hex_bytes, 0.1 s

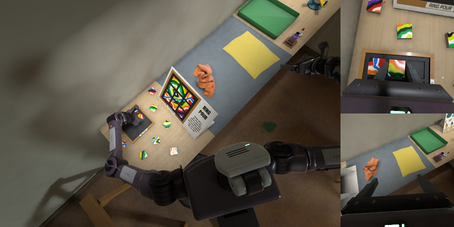R 589 809 536, -23 73 64, 94 -2 35, 110. L -277 1222 389, 28 90 33, 70 5 -71, 51. Base. Camera 1251, -5 95 32, 100 5 0

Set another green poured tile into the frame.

8008008008008008000008327F77B97FD8087EE6F7800800800
